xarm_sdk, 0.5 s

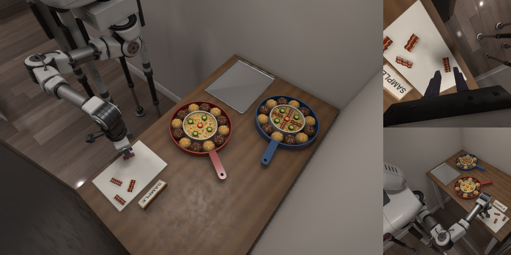R 586 -334 65, 1 0 -100, -95 32 -1, 30. Camera 1032 -456 830, -36 40 -84, 75 66 0
arm.set_servo_cartesian([586.3, -333.6, 65.1, -179.5, -0.1, -108.4])
arm.set_gripper_position(233)

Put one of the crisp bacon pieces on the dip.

arm.set_servo_cartesian([582.8, -344.9, 61.6, -179.5, -0.6, -109.9])
